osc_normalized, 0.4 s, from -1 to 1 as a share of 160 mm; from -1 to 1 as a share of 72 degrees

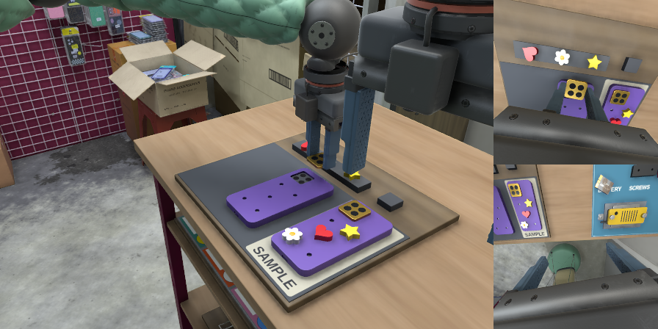R 615 -334 244, 0 0 -100, 0 -100 0, 110. L 831 -62 70, 0 0 -100, -23 -97 0, 36. Camera 352 -451 426, 54 66 -52, 76 -65 -3

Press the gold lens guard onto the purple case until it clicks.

[0.001, 0.003, 0.000, 0.000, 0.000, 0.000, -1.00, -0.129, 0.090, -0.070, 0.000, -0.004, 0.045, 0.52]
